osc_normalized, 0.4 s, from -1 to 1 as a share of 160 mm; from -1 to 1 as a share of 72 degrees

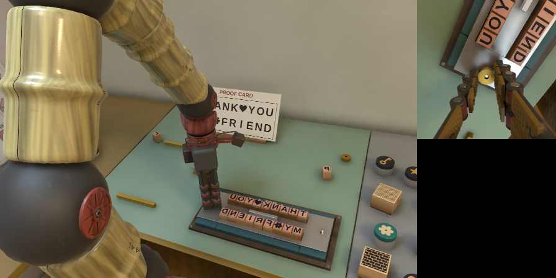R 386 -72 46, 0 0 -100, -98 -19 0, 23. Base. Camera -248 -199 675, 81 14 -57, 10 -99 -11

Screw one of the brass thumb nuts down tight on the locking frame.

[0.000, -0.002, -0.001, -0.001, 0.000, -0.697, 0.77, 0.000, 0.000, 0.000]
